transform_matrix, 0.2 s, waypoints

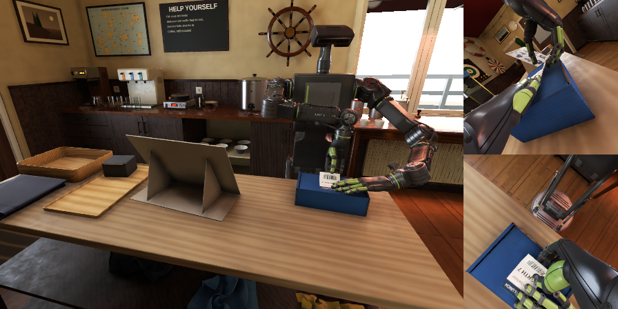R 432 31 106, 68 -9 -73, -74 -8 -67, 21, tips 15 30 124, 21 67 125, 4 64 125, -13 64 122, -27 66 109. L 495 119 22, 4 -41 -91, -8 91 -41, 29, tips 55 -104 74, 27 -142 98, 4 -153 102, -18 -144 99, -40 -122 85. Base. Camera 1364 -150 518, -91 -22 -36, -23 97 -1
right matrix: -0.007 -0.737 0.676 0.432 -0.993 -0.076 -0.093 0.031 0.120 -0.672 -0.731 0.106; gripper: 0.021; thumb: 0.015 0.030 0.124; index: 0.021 0.067 0.125; middle: 0.004 0.064 0.125; ring: -0.013 0.064 0.122; little: -0.027 0.066 0.109
left matrix: -0.996 -0.084 0.044 0.495 -0.095 0.907 -0.411 0.119 -0.006 -0.414 -0.910 0.022; gripper: 0.029; thumb: 0.055 -0.104 0.074; index: 0.027 -0.142 0.098; middle: 0.004 -0.153 0.102; ring: -0.018 -0.144 0.099; little: -0.040 -0.122 0.085
base: 0.000 0.000 0.000

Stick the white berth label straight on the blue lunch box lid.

right matrix: -0.007 -0.737 0.676 0.426 -0.993 -0.076 -0.093 0.032 0.120 -0.671 -0.731 0.106; gripper: 0.019; thumb: 0.015 0.029 0.124; index: 0.021 0.065 0.125; ring: -0.013 0.065 0.122
left matrix: -0.995 -0.091 0.030 0.494 -0.095 0.922 -0.375 0.121 0.006 -0.376 -0.927 0.013; gripper: 0.014; thumb: 0.056 -0.103 0.074; index: 0.028 -0.140 0.101; middle: 0.003 -0.147 0.108; ring: -0.018 -0.143 0.100
